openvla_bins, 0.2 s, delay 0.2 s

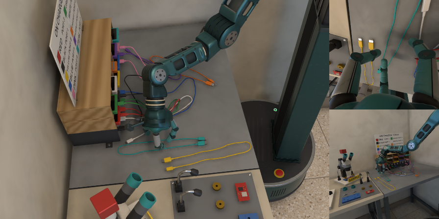R -5 104 1203, 16 67 72, 18 -74 65, 55, tips 0 -18 153, 62 36 156, -16 9 153. Base. Camera 1058, -6 -62 -78

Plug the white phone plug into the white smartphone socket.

128 128 128 128 128 128 101 128 128 128 130 129 127 128 128 128 128 128 128
